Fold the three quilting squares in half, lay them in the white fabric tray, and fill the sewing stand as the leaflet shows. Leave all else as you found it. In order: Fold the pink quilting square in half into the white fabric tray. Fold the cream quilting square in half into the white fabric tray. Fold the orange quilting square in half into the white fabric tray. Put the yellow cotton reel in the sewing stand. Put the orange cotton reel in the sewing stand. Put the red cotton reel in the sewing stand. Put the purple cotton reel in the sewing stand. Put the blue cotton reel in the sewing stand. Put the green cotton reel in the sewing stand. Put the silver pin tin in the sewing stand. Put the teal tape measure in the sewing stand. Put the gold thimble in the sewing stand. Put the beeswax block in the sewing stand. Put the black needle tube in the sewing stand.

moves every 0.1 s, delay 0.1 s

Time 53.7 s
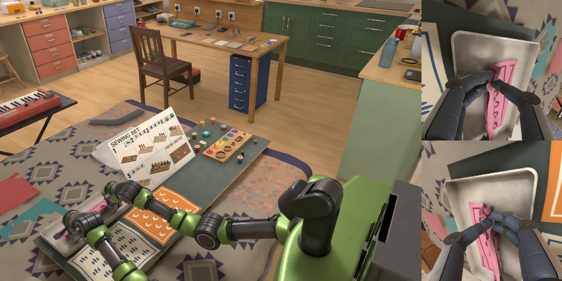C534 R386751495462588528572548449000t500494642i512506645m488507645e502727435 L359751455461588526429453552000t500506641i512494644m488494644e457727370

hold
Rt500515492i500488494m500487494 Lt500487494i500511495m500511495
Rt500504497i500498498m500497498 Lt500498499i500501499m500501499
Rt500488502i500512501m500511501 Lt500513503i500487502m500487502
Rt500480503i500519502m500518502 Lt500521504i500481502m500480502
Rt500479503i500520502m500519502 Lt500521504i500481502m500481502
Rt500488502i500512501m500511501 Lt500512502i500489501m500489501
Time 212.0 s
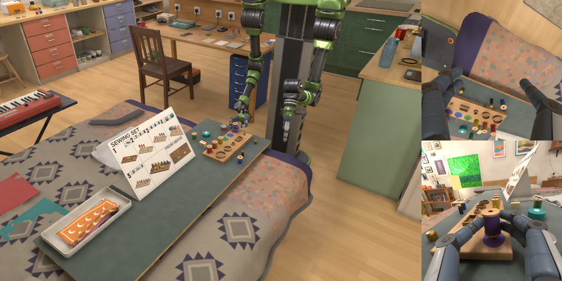C534 R535748650449500414414500551024t500479645i512520646m488520646e578698771 L593717583499600499475499403100t500559646i512442646m488442646e642704660

R500505501
R501504501
hold
hold
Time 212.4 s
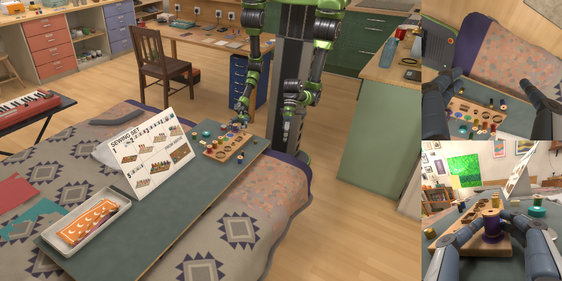C534 R535750650449500414414500551024t500479645i512520646m488520646e577699770 L593717583499600499475499403100t500559646i512442646m488442646e642704660

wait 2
Rt500507498i500495498m500494498
Rt500499500i500499500m500499500
Rt500498500i500501500m500501500
Rt500498500i500503500m500503500
Rt500497500i500504500m500504500
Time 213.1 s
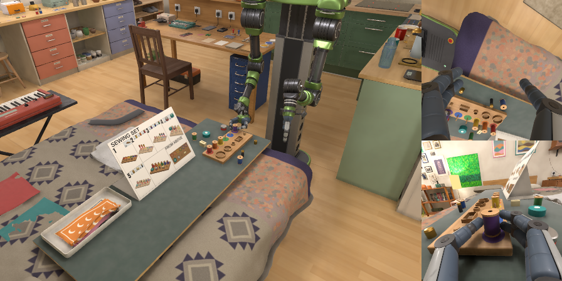C534 R535750650449500414414500551027t500477646i512521646m488522646e577699770 L593717583499600499475499403100t500559646i512442646m488442646e642704660

Rt500492500i500508500m500508500
Rt500492500i500507500
Ri500506500
Rm500503500
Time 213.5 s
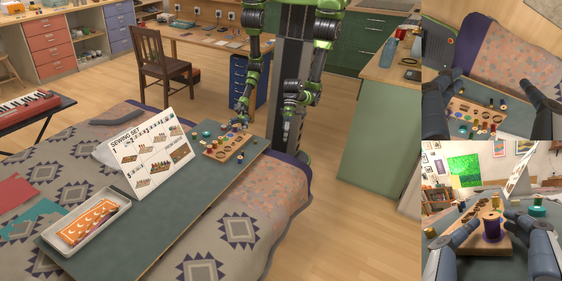C534 R535750650449500414414500551042t500470646i512529646m488529646e577699770 L593717583499600499475499403100t500559646i512442646m488442646e642704660

hold
R500498501
R501495501
R501490502
R502485503
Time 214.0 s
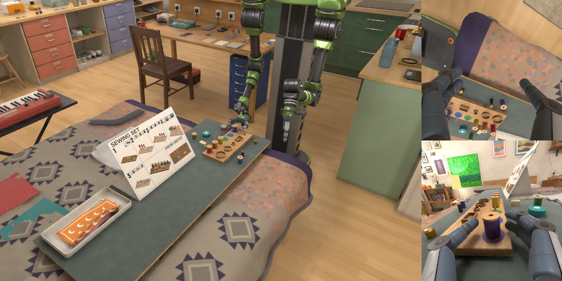C534 R535749650449500414414500551045t500468646i512531646m488531646e577699770 L593717583499600499475499403100t500559646i512442646m488442646e642704660

R502480503
R501476503500500500500
R501473502502500499500
R501471501505499497500
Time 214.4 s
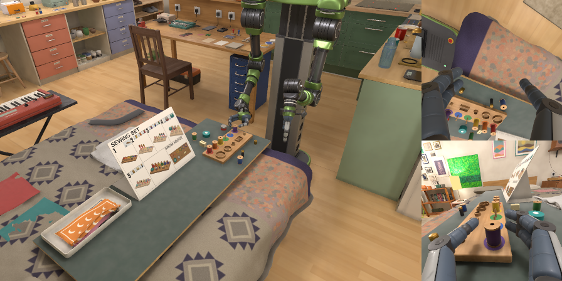C534 R535744650449500414414500551045t500468646i512531646m488531646e578697773 L593717583499600499475499403100t500559646i512442646m488442646e642704660

R501472500508499496500
R500474500509499495500
R499479501509499495500
R499484501508499495500
